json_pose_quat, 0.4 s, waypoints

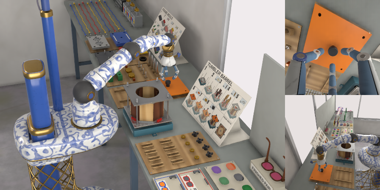R 630 321 88, 4 2 -100, -10 -99 -3, 52, tips 0 -34 147, 29 17 147, -29 17 147. Base. Camera -224 -1748 1349, 27 80 -53, 95 -32 0
{"arm": {"position": [0.630, 0.321, 0.088], "rotation": [0.012, -0.998, 0.052, -0.019], "gripper": 0.052, "thumb": [0.000, -0.034, 0.147], "index": [0.029, 0.017, 0.147], "middle": [-0.029, 0.017, 0.147]}, "base": [0.000, 0.000, 0.000]}

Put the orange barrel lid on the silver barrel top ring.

{"arm": {"position": [0.631, 0.320, 0.054], "rotation": [0.012, -0.998, 0.056, -0.024], "middle": [-0.030, 0.017, 0.147]}}
